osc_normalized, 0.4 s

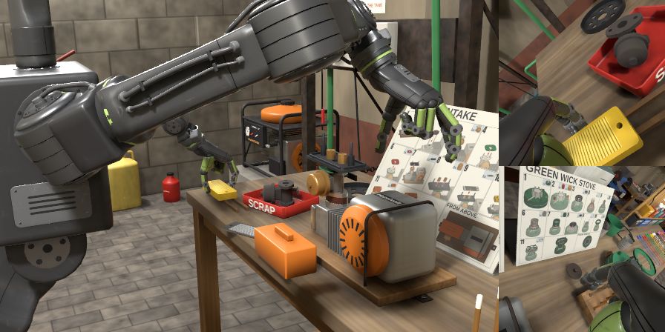R 562 -243 262, 0 0 -100, 60 -80 0, 96, tips 15 -9 124, 23 102 125, 6 103 125, -10 41 66, -21 39 60. L 459 454 27, 0 1 -100, -100 -4 0, 49, tips 15 -14 124, 24 -77 126, 7 -78 125, -10 -43 56, -22 -42 51. Base. Camera 6 -954 474, 35 90 -26, 93 -37 -4

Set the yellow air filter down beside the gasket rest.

[0.000, 0.000, 0.000, 0.000, 0.000, 0.000, -1.00, 0.000, 0.000, 0.000, 0.000, 0.000, 0.000, 0.000, 0.000, 0.000, 0.000, 0.000, 0.000, 0.000, 0.000, 0.000, 0.003, 0.001, 0.009, -0.002, 0.001, -0.014, -0.05, -0.007, 0.117, 0.014, 0.003, -0.069, 0.007, 0.004, -0.058, 0.011, 0.000, 0.000, 0.000, 0.000, 0.000, 0.000, 0.000, 0.000, 0.000]
